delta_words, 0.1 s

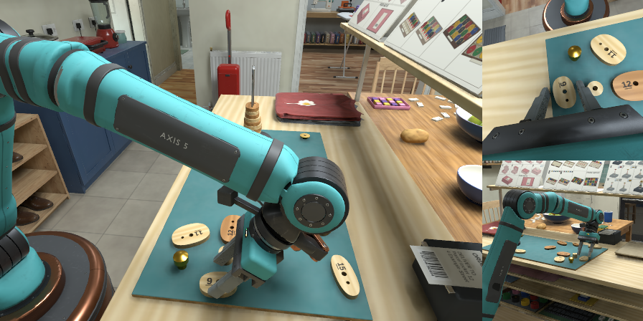R -36 418 318, -60 80 4, 7 0 100, 53. Camera 461, 0 52 86, 100 0 0

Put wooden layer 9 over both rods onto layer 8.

R left 1 down 14 away 1 ccw 1
